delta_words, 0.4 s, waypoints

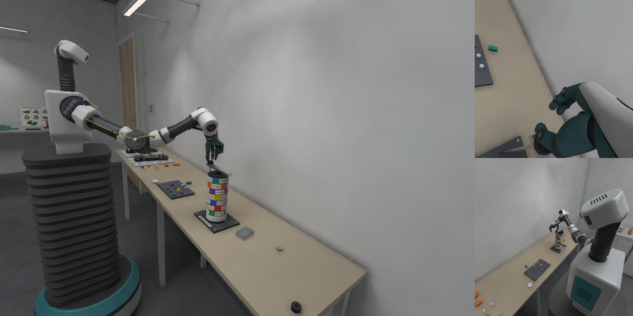R -110 316 1116, 0 100 1, 24 -1 97, 32, tips 31 37 120, 24 84 125, 7 84 125, -10 40 66, -21 39 60. Base. Camera 609, 2 26 97, 100 -7 0

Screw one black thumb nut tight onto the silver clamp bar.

R down 2 near 22 tipnear 1 ccw 1 open 33t472468503m500500500r500500500l500500500 B500499498
